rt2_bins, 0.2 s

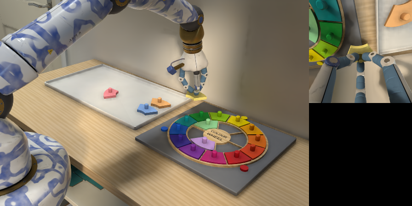R 720 -22 84, 22 0 -98, 64 75 15, 9, tips 0 -12 146, 11 6 146, -12 7 146. Base. Camera -146 -610 543, 67 59 -44, 67 -74 3

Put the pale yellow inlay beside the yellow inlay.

0 117 84 128 126 127 134 255 128 128 128 127 127 128 128 128 127 128 128 128
